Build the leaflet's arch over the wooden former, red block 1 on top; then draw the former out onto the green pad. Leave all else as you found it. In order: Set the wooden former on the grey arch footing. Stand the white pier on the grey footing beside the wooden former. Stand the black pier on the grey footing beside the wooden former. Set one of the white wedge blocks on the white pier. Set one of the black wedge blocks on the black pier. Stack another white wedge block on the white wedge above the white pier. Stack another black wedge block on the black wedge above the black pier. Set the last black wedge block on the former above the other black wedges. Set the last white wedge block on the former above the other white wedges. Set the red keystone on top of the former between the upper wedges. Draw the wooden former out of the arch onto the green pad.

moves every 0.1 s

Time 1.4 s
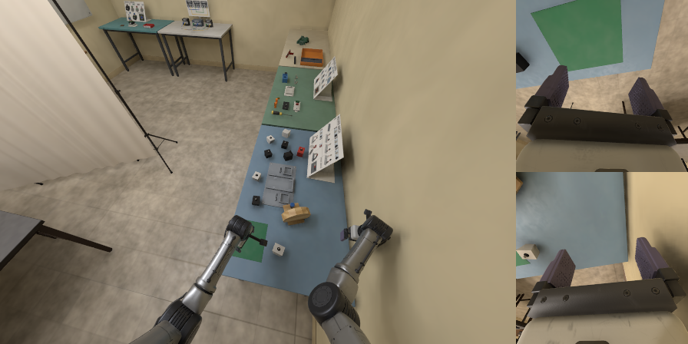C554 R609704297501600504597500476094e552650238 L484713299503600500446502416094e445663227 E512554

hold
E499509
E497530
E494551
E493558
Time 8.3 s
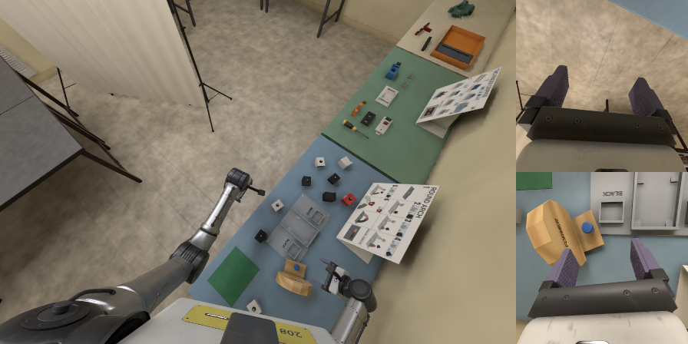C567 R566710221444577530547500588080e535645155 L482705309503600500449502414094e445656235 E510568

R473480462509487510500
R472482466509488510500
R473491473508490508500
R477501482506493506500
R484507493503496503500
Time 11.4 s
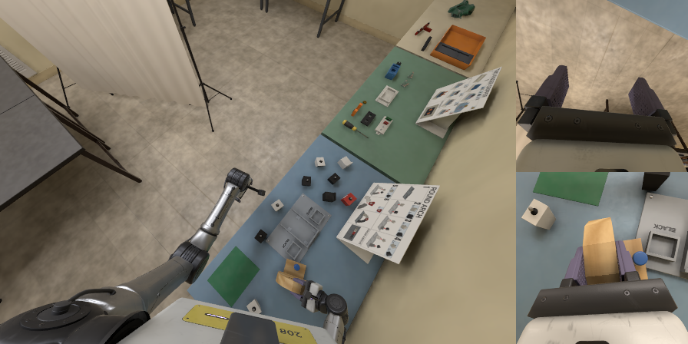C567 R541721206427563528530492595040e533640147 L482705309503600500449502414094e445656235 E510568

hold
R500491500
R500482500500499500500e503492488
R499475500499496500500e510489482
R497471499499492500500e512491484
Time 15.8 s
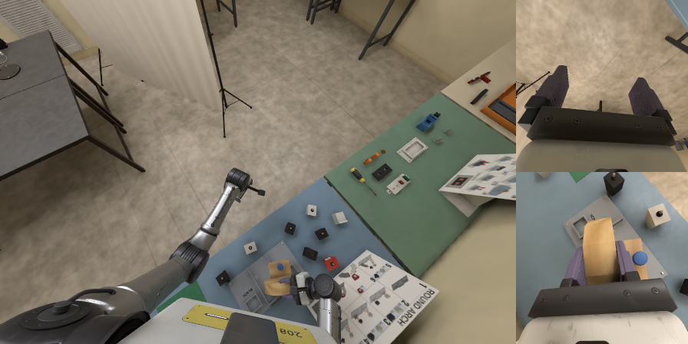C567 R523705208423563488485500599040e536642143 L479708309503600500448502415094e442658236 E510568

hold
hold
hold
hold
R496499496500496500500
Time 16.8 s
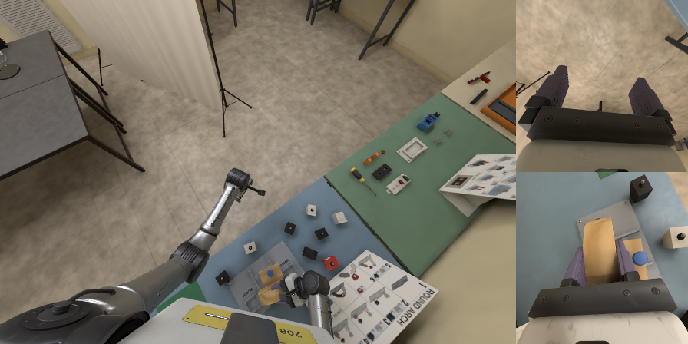C567 R515708202430563467458500591040e540642143 L480708309503600500448502415094e442658236 E510568

R493516492500483500500
R496517496501485500500
R499515498500491500500
R500511499500496500500
hold
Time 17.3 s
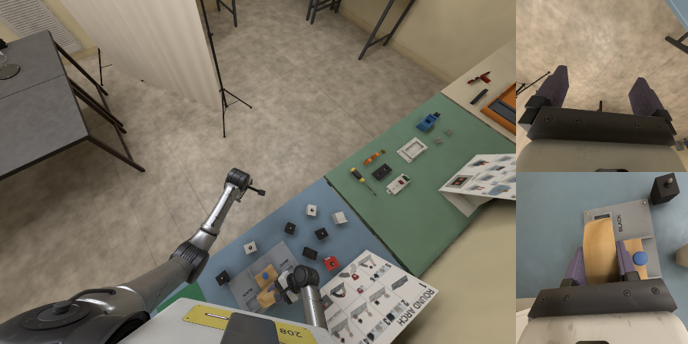C567 R514715200437563455442500581040e544647149 L480708309503600500448502415094e442658236 E510568

hold
hold
R498503498
R497507496501501499500
R497510496502501499500
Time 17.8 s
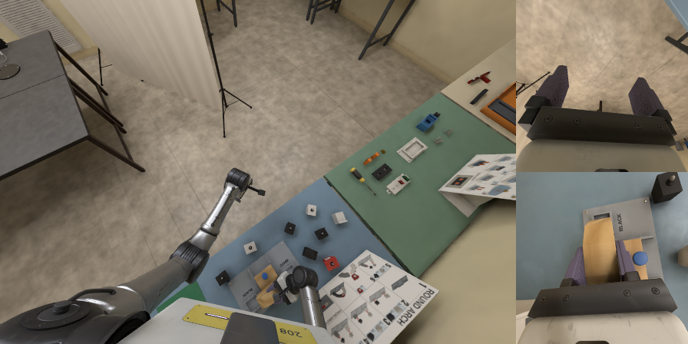C567 R513717199437564456443500582040e544646149 L480708309503600500448502415094e442658236 E510568

R499510498502500498500
R500509500
R500506500
R500503499
R500501498
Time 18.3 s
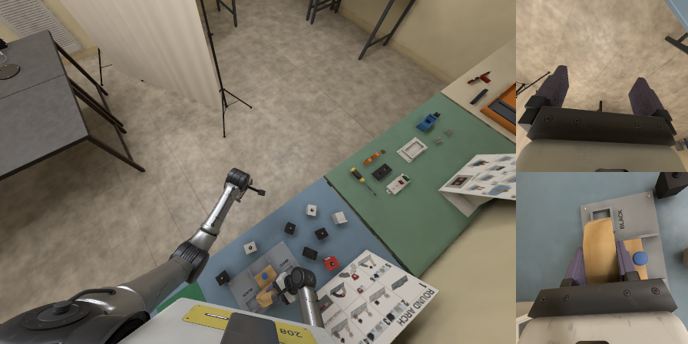C567 R513721198438566457442500582040e543647149 L480708309503600500448502415094e442658236 E510568

R500499498
R500499497
R501500498499500502500
R503501501498500503500
R503501502498500503500
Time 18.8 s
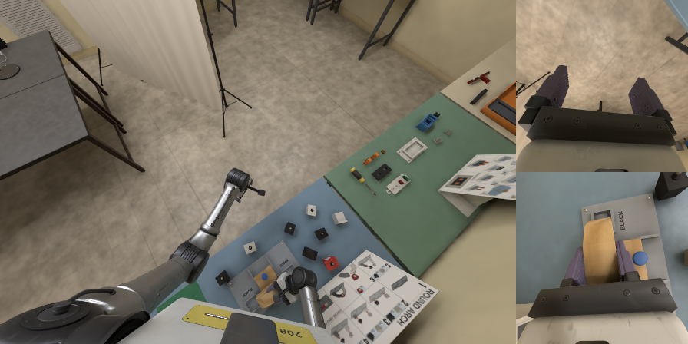C567 R513721198436563456443499582040e544647150 L480708310503600500448502415094e442658236 E510568

R502501501499500501522
R501501501
hold
hold
hold
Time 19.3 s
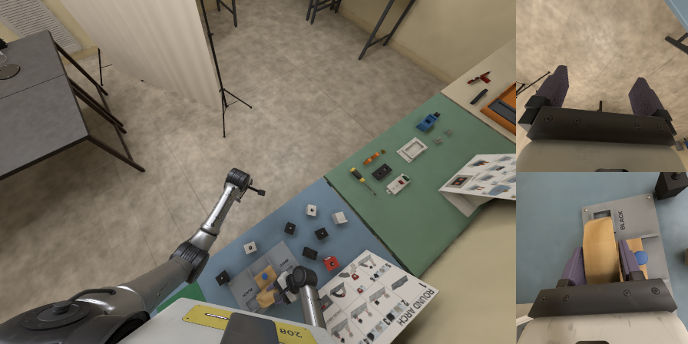C567 R514722198436562456443500582052e544648151 L480708309503600500448502415094e442658236 E510568

hold
hold
hold
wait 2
R504494503500500500518
R510486507
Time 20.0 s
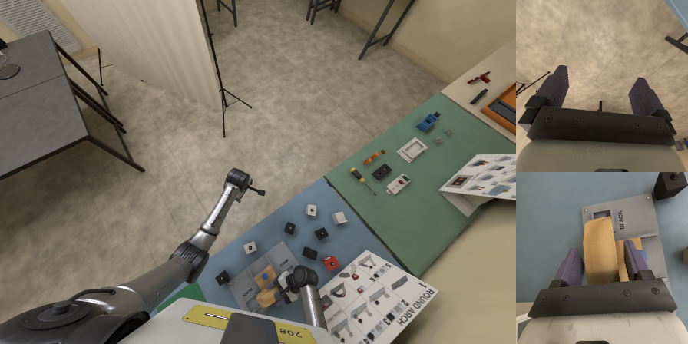C567 R515720199436562456443499582062e545648151 L480708309503600500448502415094e442658236 E510568

R518478512500502500500
R524474517499505501500
R528478521499511501500e516500500
R529485524500516501500e517501501
R530491524500519500500
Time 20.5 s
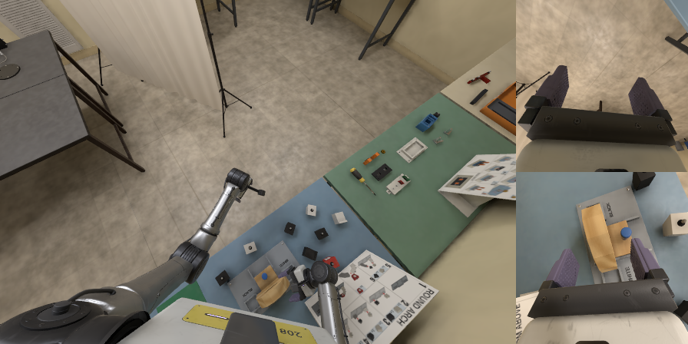C567 R528710209428562468458499591080e551648150 L480708309503600500448502415094e442658236 E510568

R529495525499519501500
R529499525499519501500
R531501525500519501500
R531502525500519500500
R530502525500519500500
